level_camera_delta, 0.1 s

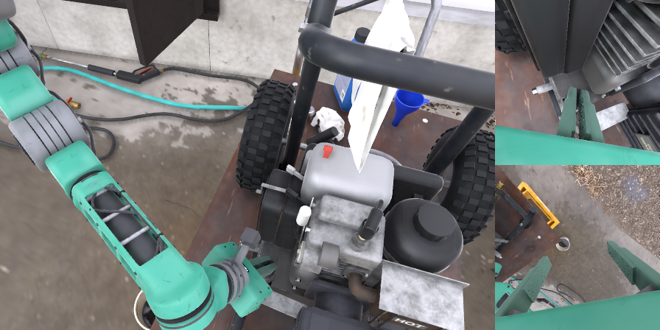R -209 526 -14, 0 100 0, -65 0 -76, 104. L 78 693 252, 58 67 45, 62 -1 -79, 7. Base. Camera 1447, 4 82 57, 100 -5 0

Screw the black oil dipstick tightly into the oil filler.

R501500499500500500500 L502500498501526500493 B500500500
